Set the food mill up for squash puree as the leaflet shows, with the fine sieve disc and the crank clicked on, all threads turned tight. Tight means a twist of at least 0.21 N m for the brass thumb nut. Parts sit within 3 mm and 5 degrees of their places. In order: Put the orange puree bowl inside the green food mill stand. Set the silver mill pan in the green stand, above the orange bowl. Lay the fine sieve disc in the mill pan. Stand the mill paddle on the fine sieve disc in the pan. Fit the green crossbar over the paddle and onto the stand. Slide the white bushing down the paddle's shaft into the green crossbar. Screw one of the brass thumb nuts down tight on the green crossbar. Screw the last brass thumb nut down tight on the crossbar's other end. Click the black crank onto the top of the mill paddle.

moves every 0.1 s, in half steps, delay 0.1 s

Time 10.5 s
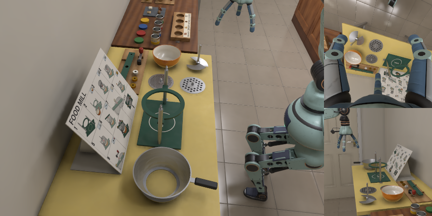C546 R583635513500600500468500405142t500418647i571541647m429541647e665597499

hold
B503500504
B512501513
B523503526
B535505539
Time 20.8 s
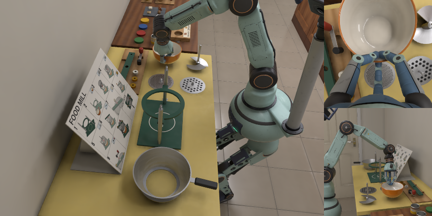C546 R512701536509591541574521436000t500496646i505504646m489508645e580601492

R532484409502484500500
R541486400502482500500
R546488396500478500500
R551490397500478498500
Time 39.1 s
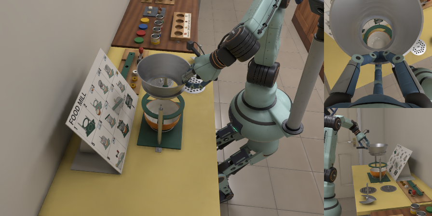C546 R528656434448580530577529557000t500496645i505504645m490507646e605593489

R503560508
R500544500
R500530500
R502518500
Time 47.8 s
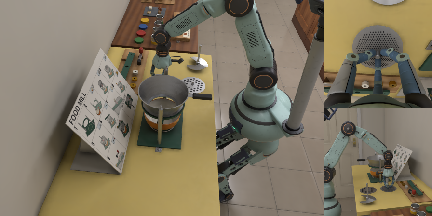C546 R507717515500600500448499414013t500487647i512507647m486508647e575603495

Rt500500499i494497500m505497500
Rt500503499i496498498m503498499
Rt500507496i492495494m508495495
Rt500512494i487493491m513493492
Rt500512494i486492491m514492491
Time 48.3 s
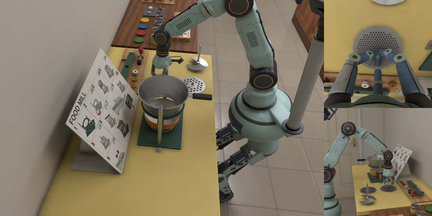C546 R507717515500600500448499414007t500489647i510506647m488506647e575603495

R500494500
R500484500
R500476500
R500474500
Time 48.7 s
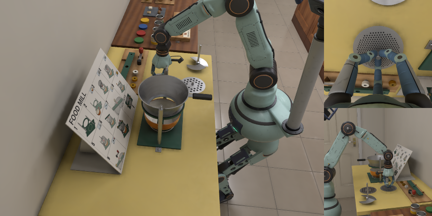C546 R507715515500600500448500414007t500490646i510505647m489506647e577603494

R500478500
R500488500
hold
hold
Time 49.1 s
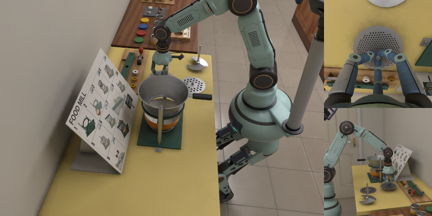C546 R507712515500600500448499414007t500490646i510505647m489506647e578602494

R503478492500498500500
R506452481500496500500
R509424471500490500500
R512406467500484500500
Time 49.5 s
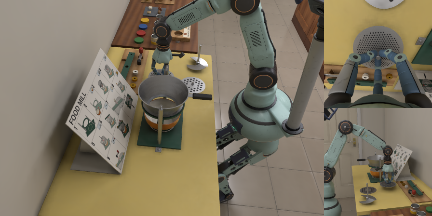C546 R508705512500600500450499413007t500490646i510505647m489506647e584599492

R512392467500480500500
R513388469500478500500
R513386469498476500500
R514390467498474500500
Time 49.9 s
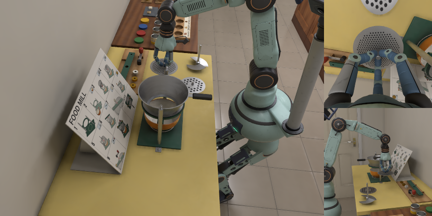C546 R511681505499600500465499406006t500490646i510505647m489507647e595595489

R509398451500474500500
R505410432500474498500
R500430411500474500500
R495452397498476500500
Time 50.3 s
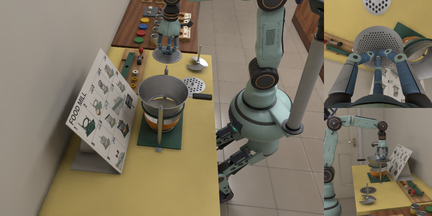C546 R512659492499600500484500401006t500490646i510505647m489507647e600594487

R494472389498478500500
R491488382498480500500
R491506382498482500500
R489518384498484500500
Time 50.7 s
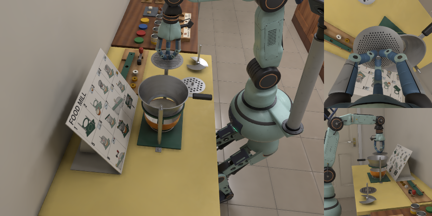C546 R511654467499600499501499400006t500490646i510505647m489507647e596595485

R489536394498484500500
R490552406498484502500
R494554441498490502500
R497544475498496500500
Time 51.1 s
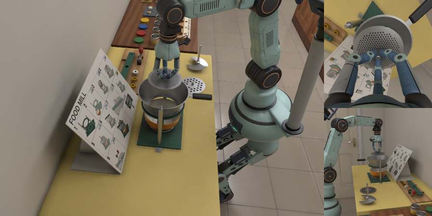C546 R509663446499600499512500401006t500490646i510505647m489507647e590598481

R498524498
Rt500510495m514491491
hold
hold
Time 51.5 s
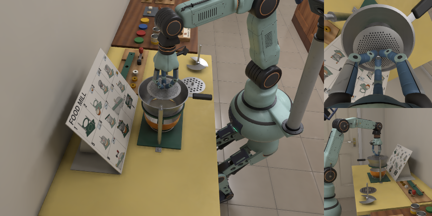C546 R509667445499600499513499401006t500490646i510505647m489507647e589598480

R500522500
R500546500
R500560500
R500560500
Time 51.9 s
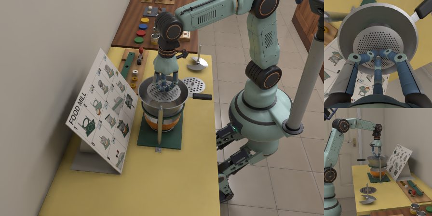C546 R509674445499600499513499401006t500490646i510505647m489506647e588598480

R500544502
R500524502
R500514500
R500512500
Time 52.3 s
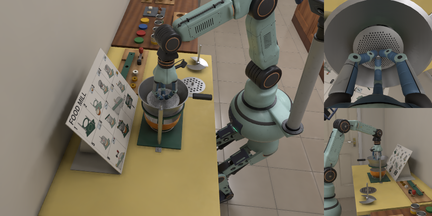C546 R509682445499600499513499401006t500490646i510505647m489506647e587599479

R500512500
R500512500
R500512500
R500512500
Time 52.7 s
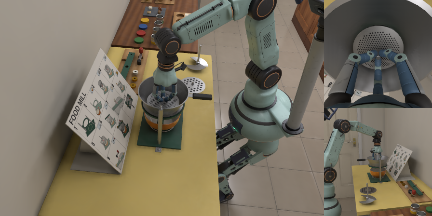C546 R509685445499600499513499401006t500490646i510505647m489506647e586599479

R500512500
R500512500
R500512500
R500510500
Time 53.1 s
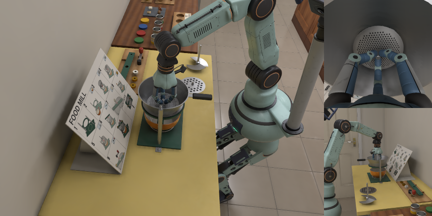C546 R509688445499600499513499401006t500490646i510505647m489506647e585599479

R500508500
R500504500
R500502500
R500502500
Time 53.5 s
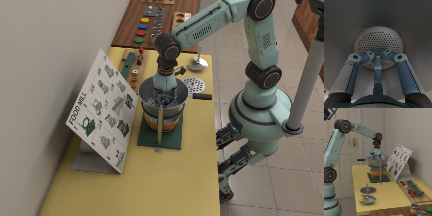C546 R508690445499600499513499401006t500490646i510505647m489506647e585600479

hold
R500502500
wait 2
Rt500507496i489495494m511493493
Rt500503499i496498498m504498498
Rt500499500i501500500m499501500
Rt500497500i503501500m497501500
Rt500495500i504502500m496502500
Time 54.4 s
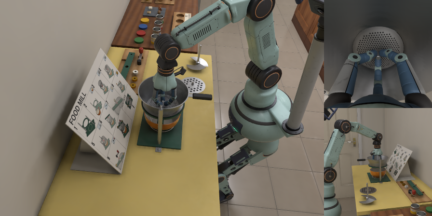C546 R508690445499600499513499401010t500488647i511506647m487508647e585600479

Rt500494500i505503500m496502500
Rm498501500
Rt500498500i502501500
Rm501500500
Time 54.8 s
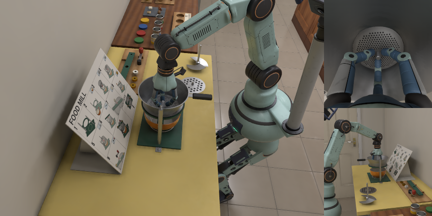C546 R508690445499600499513499401020t500482647i516509647m484509647e585600479

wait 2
R500478500t500498500i502501500m498501500
R502452502500502500500
R513428513500510500500t500498500
R525412531502522500500
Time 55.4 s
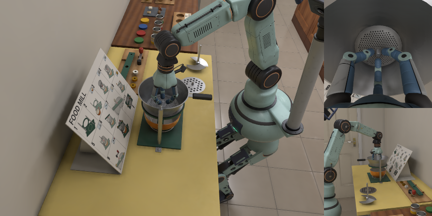C546 R509683445499600499511499401023t500481647i517509647m483510647e588598480

R537412552502532500500
R545422571500538498500
R547440586500540498500
R544454595502542498500
